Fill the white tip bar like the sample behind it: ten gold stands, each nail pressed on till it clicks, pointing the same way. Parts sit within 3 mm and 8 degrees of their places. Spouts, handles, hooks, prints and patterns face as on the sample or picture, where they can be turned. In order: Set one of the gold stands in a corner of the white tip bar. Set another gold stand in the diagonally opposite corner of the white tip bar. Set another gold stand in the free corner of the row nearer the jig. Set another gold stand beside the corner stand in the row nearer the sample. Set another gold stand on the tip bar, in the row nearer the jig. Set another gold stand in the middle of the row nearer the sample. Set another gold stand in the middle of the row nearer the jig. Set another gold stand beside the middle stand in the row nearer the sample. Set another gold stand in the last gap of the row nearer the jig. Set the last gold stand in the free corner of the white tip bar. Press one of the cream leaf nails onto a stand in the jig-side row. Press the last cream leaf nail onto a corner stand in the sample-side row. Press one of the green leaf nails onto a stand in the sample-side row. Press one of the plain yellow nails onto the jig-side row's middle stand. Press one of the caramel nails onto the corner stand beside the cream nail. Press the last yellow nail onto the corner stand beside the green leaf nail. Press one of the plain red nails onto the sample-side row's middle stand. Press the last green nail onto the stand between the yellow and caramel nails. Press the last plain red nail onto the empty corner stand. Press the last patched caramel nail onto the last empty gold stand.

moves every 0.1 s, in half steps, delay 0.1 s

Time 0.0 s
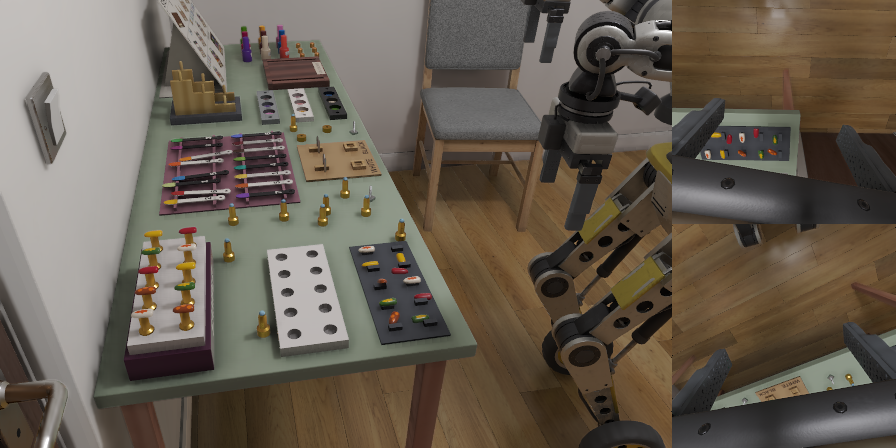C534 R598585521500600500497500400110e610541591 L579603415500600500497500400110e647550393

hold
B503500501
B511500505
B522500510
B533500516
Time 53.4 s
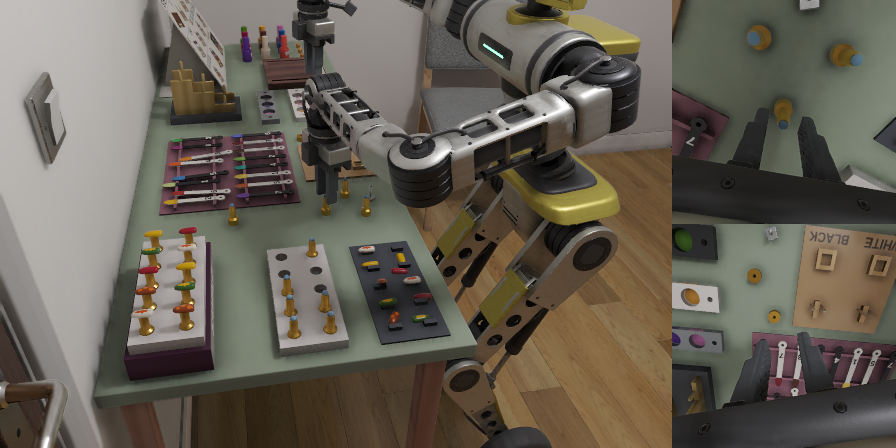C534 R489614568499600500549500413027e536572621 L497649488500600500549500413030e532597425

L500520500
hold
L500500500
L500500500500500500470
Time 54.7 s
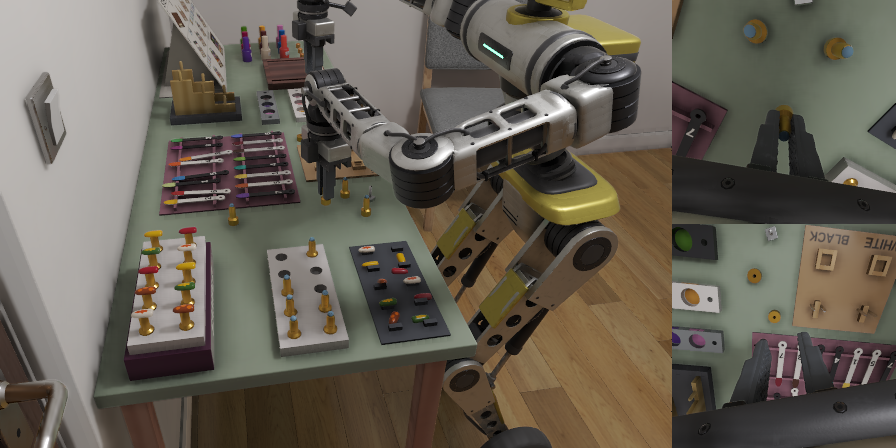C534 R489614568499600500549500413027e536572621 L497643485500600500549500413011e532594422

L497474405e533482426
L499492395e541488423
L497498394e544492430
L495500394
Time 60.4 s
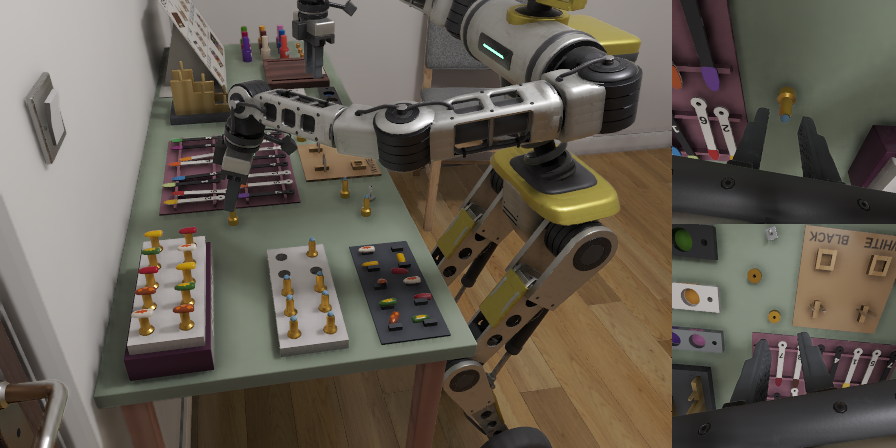C534 R489614568499600500549500413027e536572621 L451648479474597500499500400030e527591441

L502520500
hold
hold
L500500500500500500470
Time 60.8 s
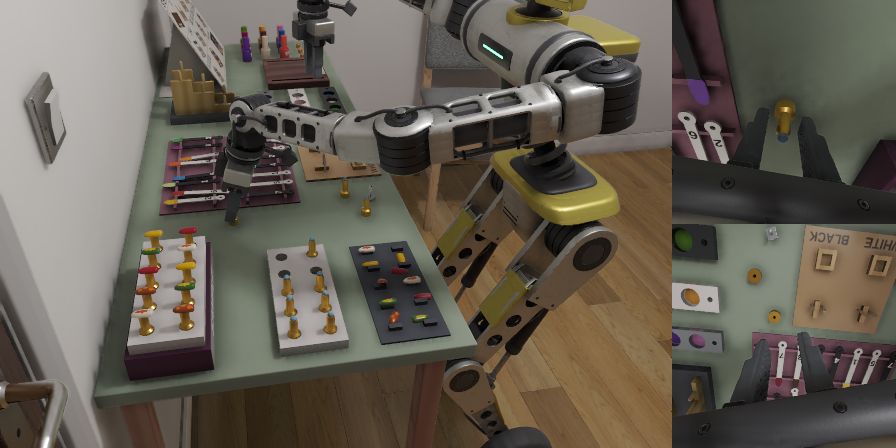C534 R489614568499600500549500413027e536572621 L451651479474597500498500400030e527592441

hold
hold
hold
L500496500
L505476493
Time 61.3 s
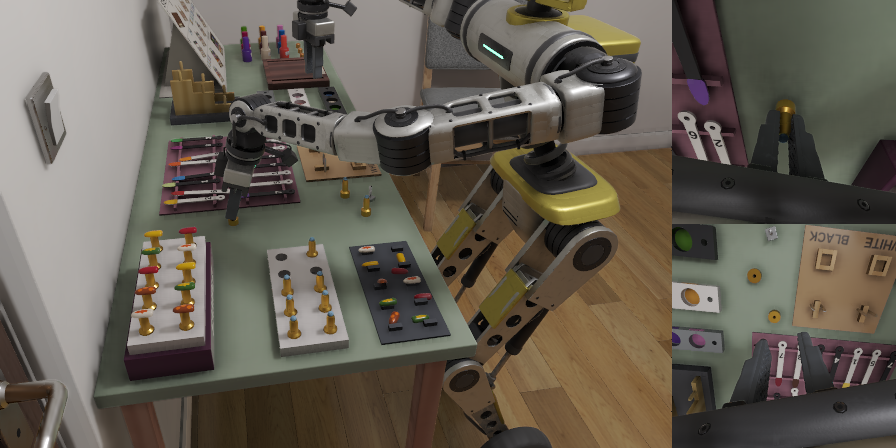C534 R489614568499600500549500413027e536572621 L451651479474597500498500400011e527592441

L511454479
L529452452
L545464428
L555482411
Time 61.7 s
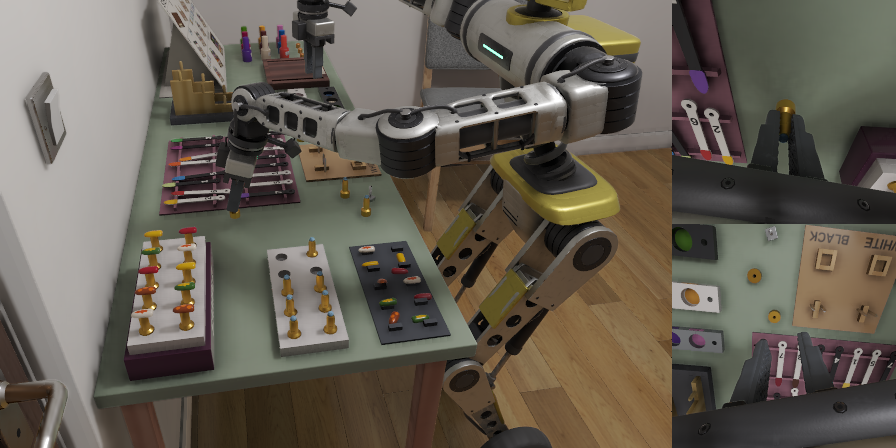C534 R489614568500600500549500413027e536572621 L456643472474597500498500400011e529590426

L560496408e546498391
L562502408
L560502408
L557504409
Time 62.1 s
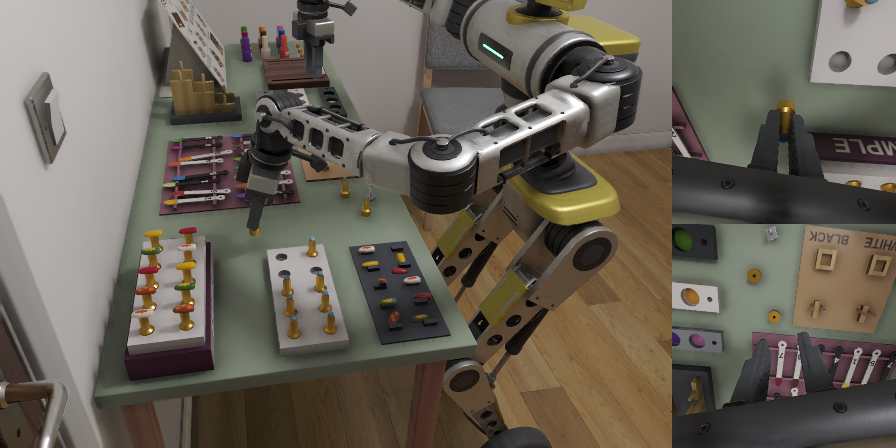C534 R489614568500600500549500413027e536572621 L468642452474597500498500400011e541590404

L553506415
L541516437
L526522461
L510514483
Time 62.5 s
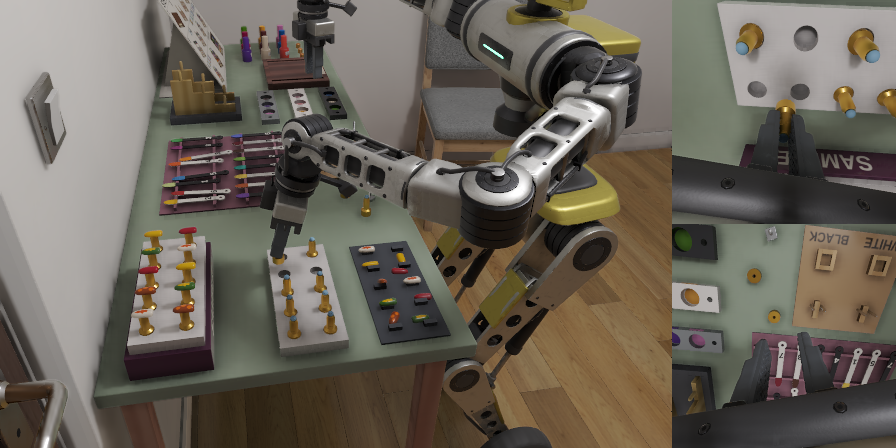C534 R489614568499600500549500413027e536572621 L479644436474597501499500400011e551591393

hold
L500500500
hold
L500502500
L500510500
L500518500
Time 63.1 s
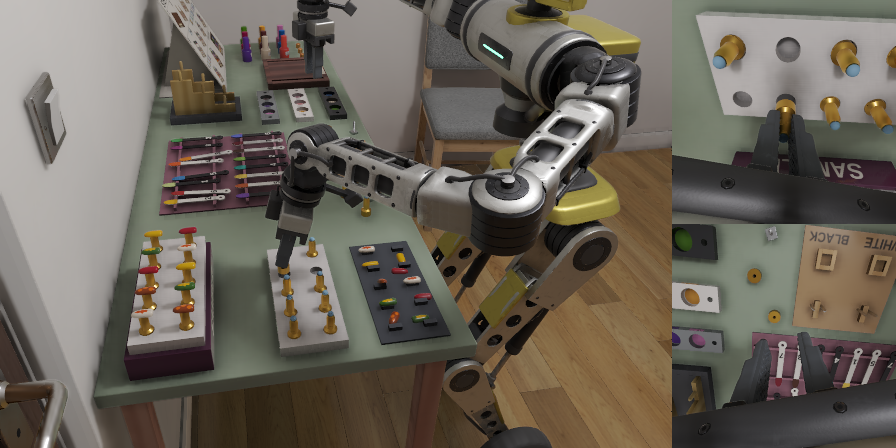C534 R489614568499600500549500413027e536572621 L479645435474597500498500400011e552592393

L500522500
L500520502
L500512502
L500504500
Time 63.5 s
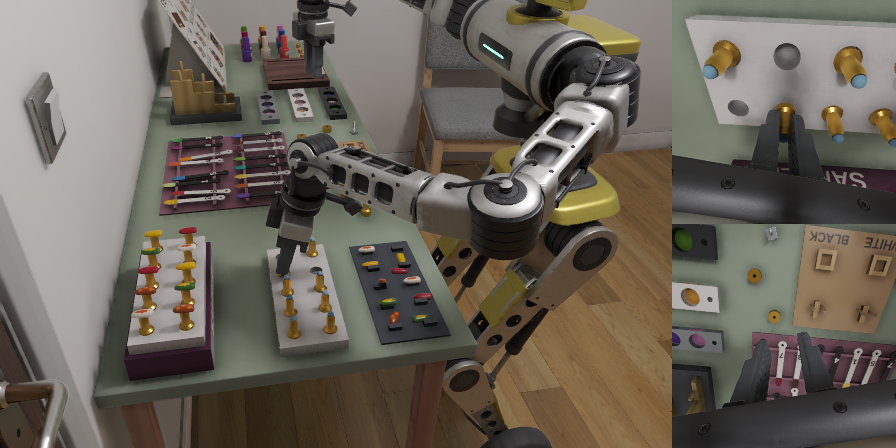C534 R489614568499600500549500413027e536572621 L479650435474597500499500400011e552594393

hold
hold
L500502500500500500517
hold
L500500500
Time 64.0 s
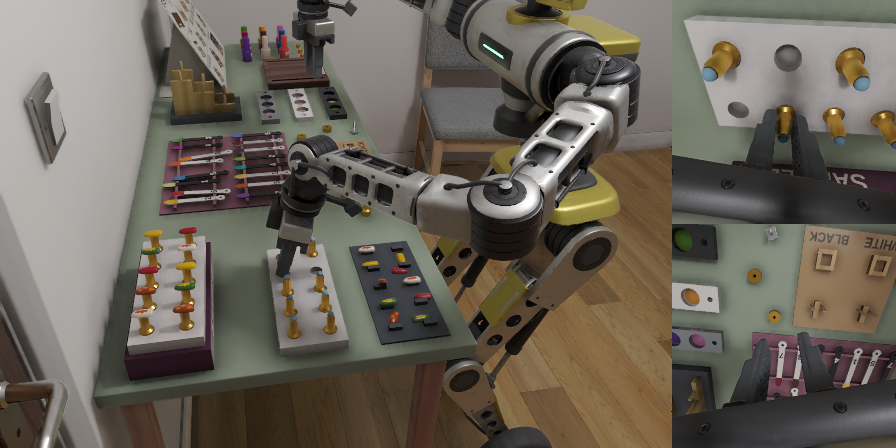C534 R489614568499600500549500413027e536572621 L479650435474597500499500400028e552594393

hold
L500486500
L500466500e496480497
L505452509e494472497
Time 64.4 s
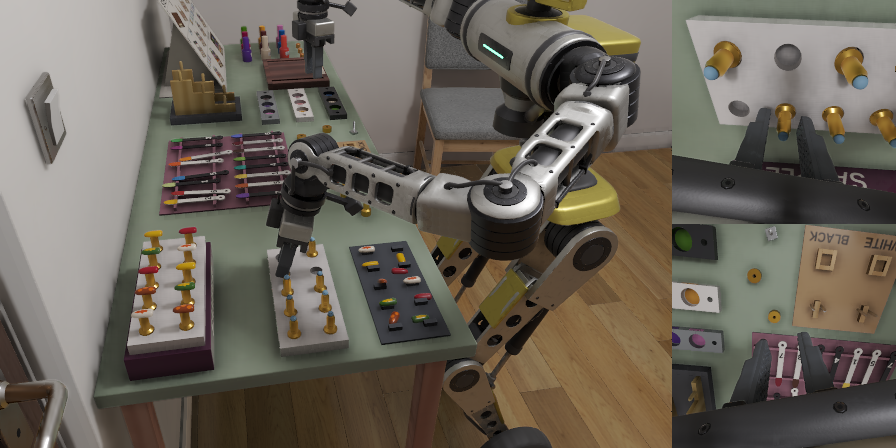C534 R489614568500600500549500413027e536572621 L479648435474597500498500400028e552593393

L517454523498500498500
L532468543499500494503
L549486568501500490500
L561498583500500488500
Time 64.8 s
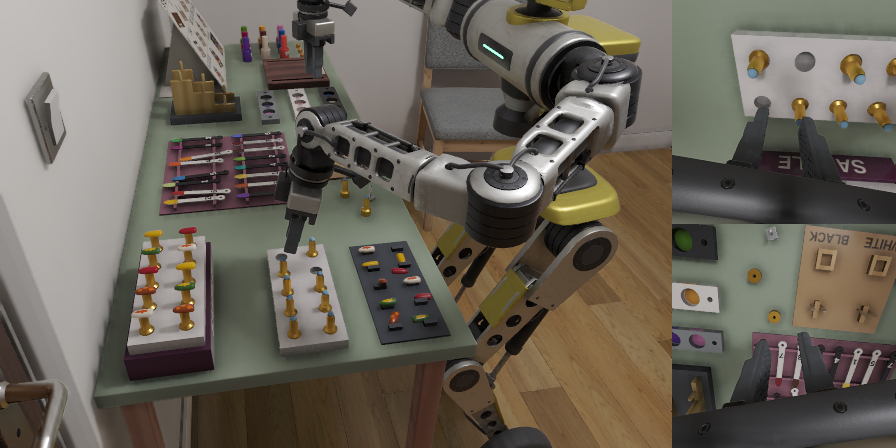C534 R489614568500600500549500413027e536572621 L484640442477597500498500400031e551589393

L564502588500500486500
L564502588500500486500
L564502586500500484500
L564500586500500484500e463502547
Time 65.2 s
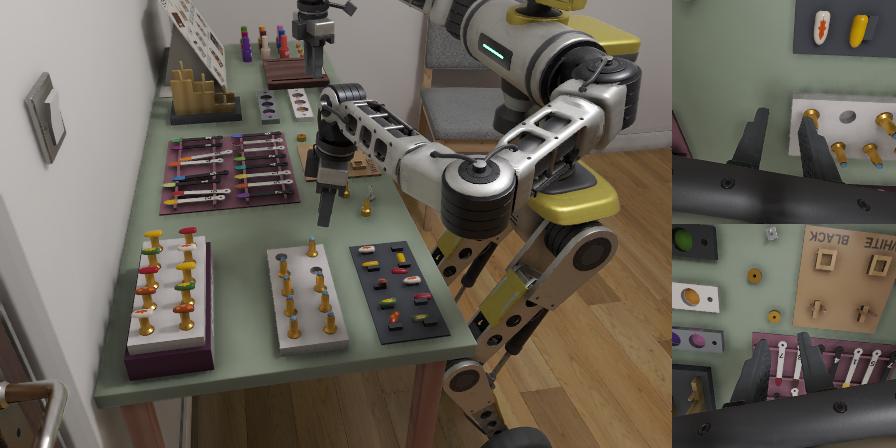C534 R489614568499600500549500413027e536572621 L500640463488599500499500400031e543591402

L564500588500500484500
L563500586500500486500
L561502581500500488500
L549508566499500492500
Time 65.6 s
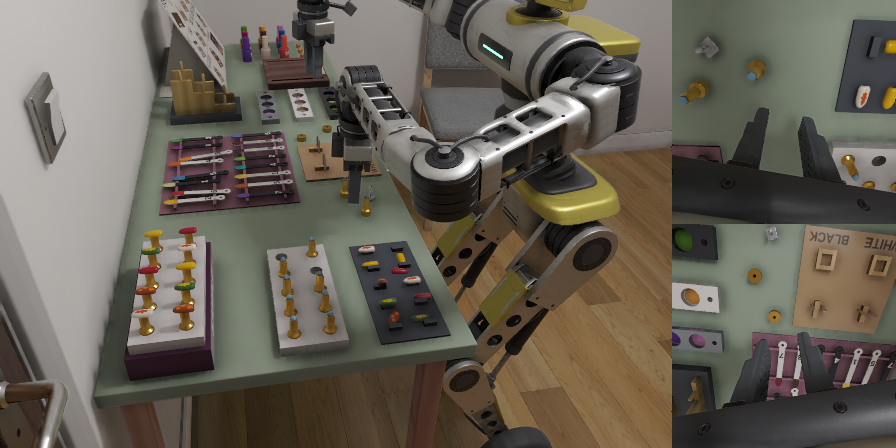C534 R489614568499600500549500413027e536572621 L513640482498600500499499400031e535592414

L529520538501500496500
L512522516
L503512505
hold
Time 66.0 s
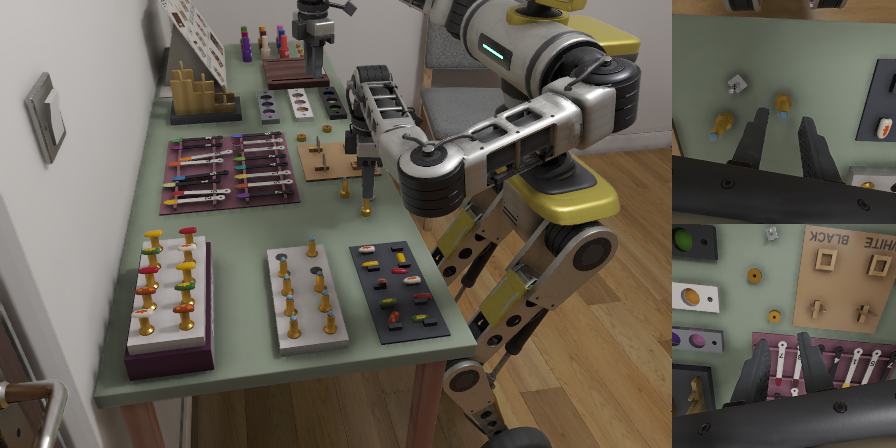C534 R489614568499600500549500413027e536572621 L517643487500600500499500400031e534595418

hold
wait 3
L498500498
hold
hold
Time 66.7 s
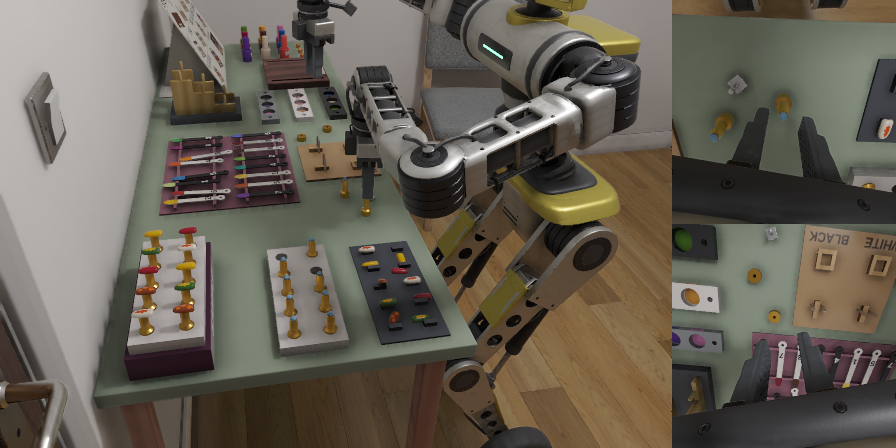C534 R489614568499600500549500413027e536572621 L517643487500600500499500400031e534595417

hold
L500518502
L502538502
L502542502
L500536500
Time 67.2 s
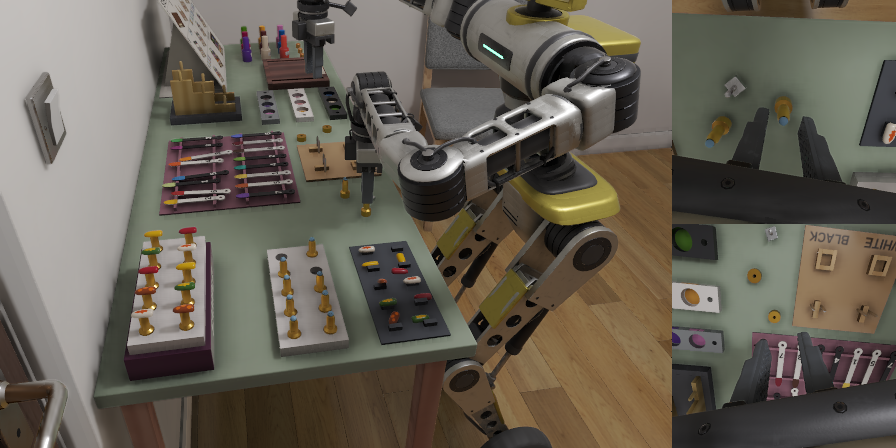C534 R489614568499600500549500413027e536572621 L517647487500600500499500400031e535597418

L500522500
hold
hold
L500498500500500500470
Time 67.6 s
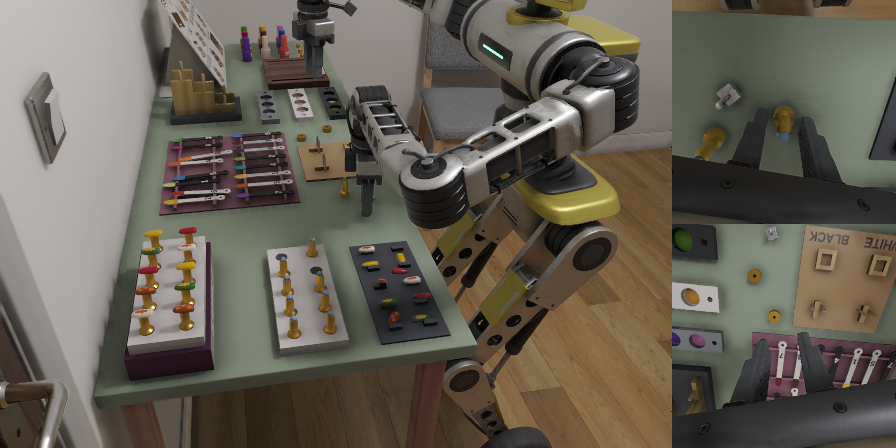C534 R489614568499600500549500413027e536572621 L517652487500600500499500400031e535600418

hold
hold
hold
L500496500
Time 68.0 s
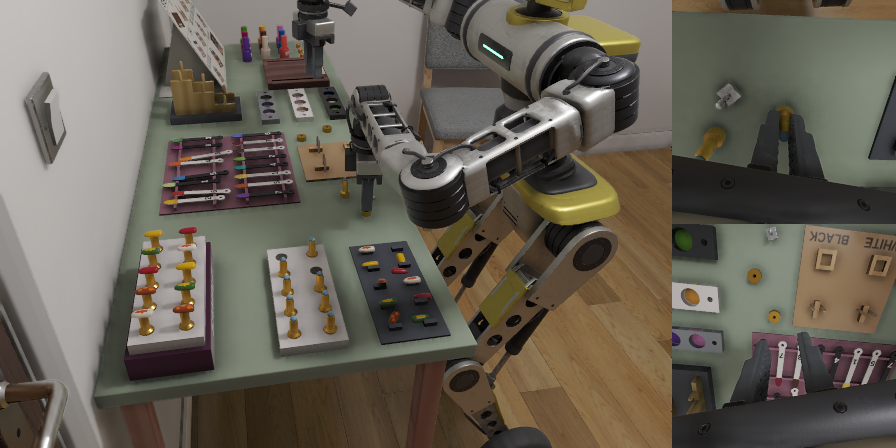C534 R489614568499600500549500413027e536572621 L517652487500600500499500400011e535600418

L500478500
L500456500
L497444495
L492444485
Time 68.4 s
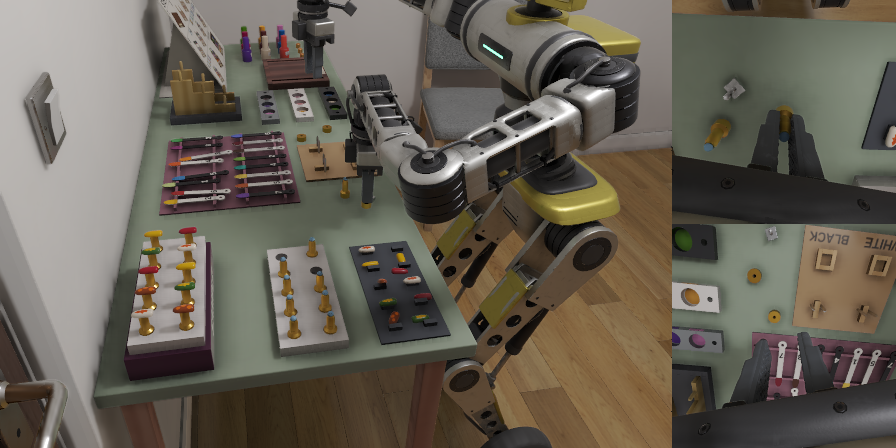C534 R489614568499600500549500413027e536572621 L517644487500600500499500400011e534596417

L478462456e509470467
L466482428
L458496411
L455500407
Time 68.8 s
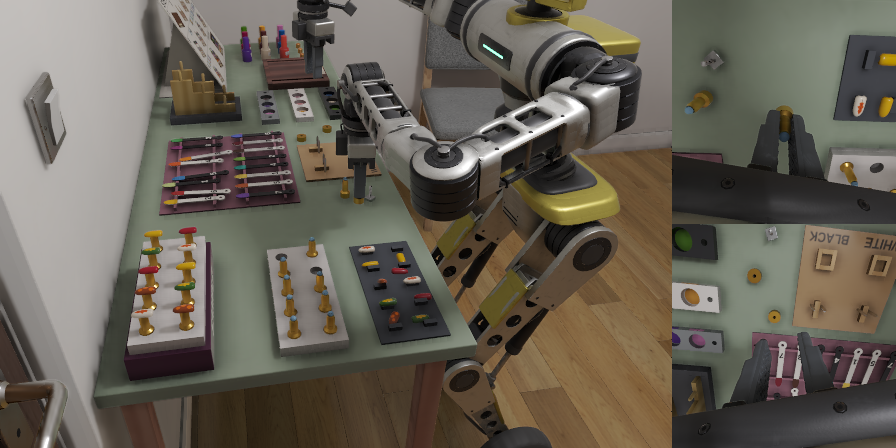C534 R489614568499600500549500413027e536572621 L511639473500600500499500400011e539591408

L453500406
L453500406
L455502405
L455502407
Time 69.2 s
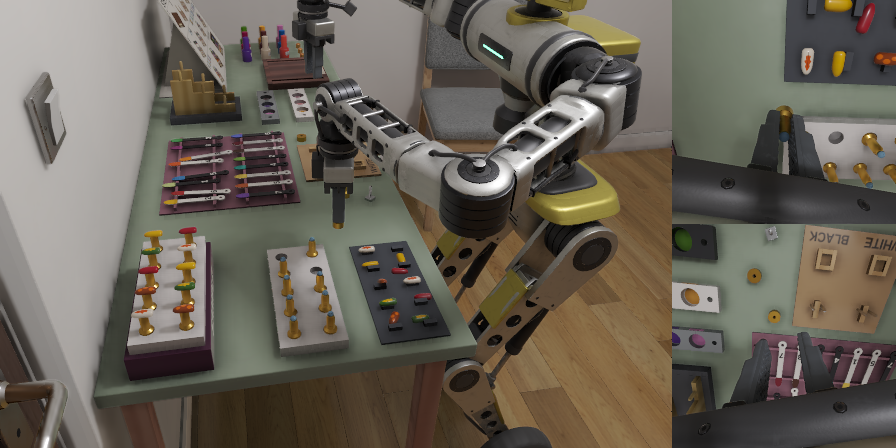C534 R489614568499600500549500413027e536572621 L502639456501600500499500400011e544590400

L458508415
L464518426
L480532455
L494536485e504508499
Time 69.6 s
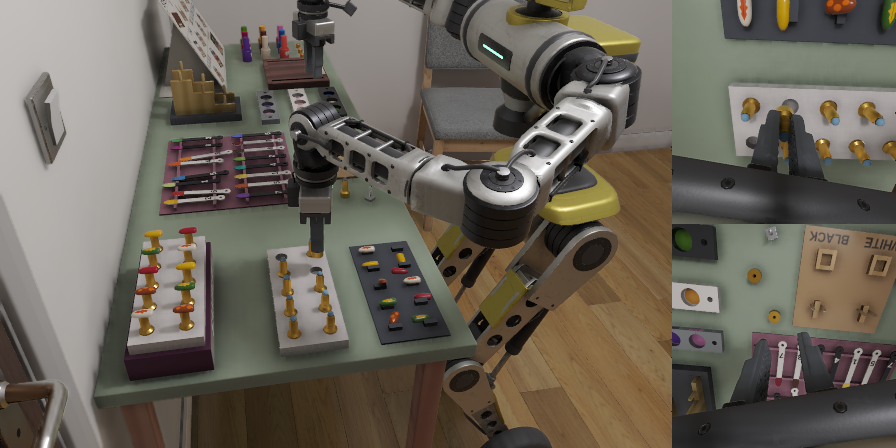C534 R489614568499600500549500413027e536572621 L494642438501600500499500400011e550590394

L500524500e500500500
L500508502
hold
hold
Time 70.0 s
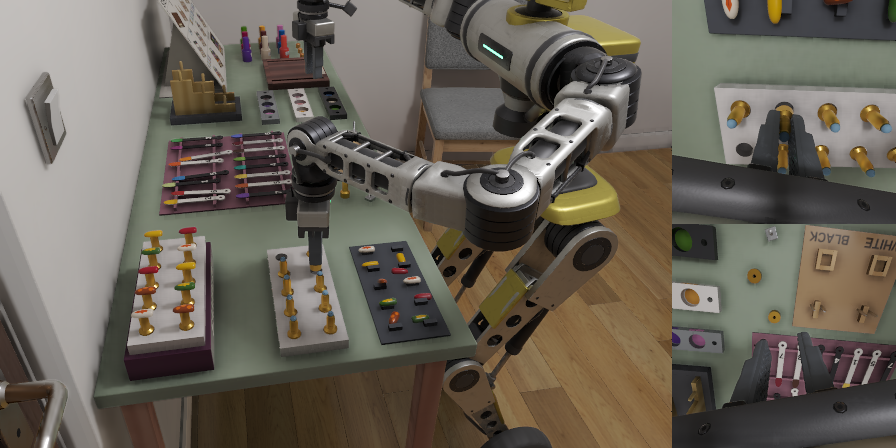C534 R489614568500600500549500413027e536572621 L493646438500600500499500400011e550591394

hold
L500508500
L500518500
L502522500
L502520500
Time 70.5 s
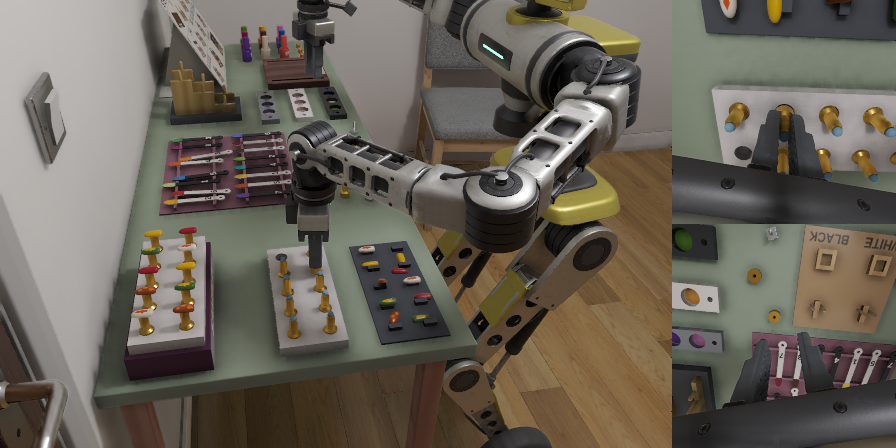C534 R489614568499600500549500413027e536572621 L494649438500600500499500400011e551592394

L500512500
hold
hold
L500502500500500498517
hold
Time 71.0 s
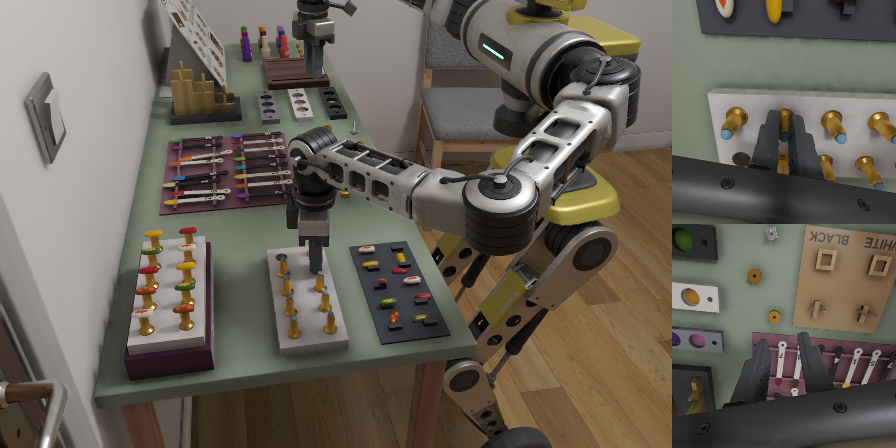C534 R489614568499600500549500413027e536572621 L494650438500600500499500400011e550593394

hold
hold
L500496500
L500476500
